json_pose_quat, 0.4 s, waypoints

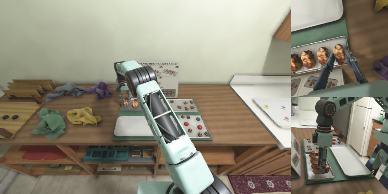R 632 292 948, 0 0 -100, -5 100 0, 40. Base. Camera 4 136 1569, 73 0 -68, 1 -100 0
{"arm": {"position": [0.632, 0.292, 0.948], "rotation": [0.000, -0.023, 1.000, 0.002], "gripper": 0.040}, "base": [0.000, 0.000, 0.000]}

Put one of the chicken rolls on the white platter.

{"arm": {"position": [0.552, 0.277, 0.988], "rotation": [0.000, -0.017, 1.000, 0.000], "gripper": 0.039}}
